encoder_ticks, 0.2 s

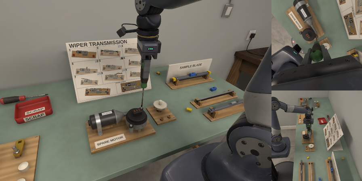R joints -18 15 94 0 72 123, 416 112 1105, 0 0 -100, 97 -26 0, 32. Torso joints 550. Base. Camera -22 348 1359, 75 -35 -56, -40 -92 4
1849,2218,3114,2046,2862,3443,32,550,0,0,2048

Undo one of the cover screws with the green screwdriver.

1849,2225,3123,2045,2846,3361,24,550,0,0,2048
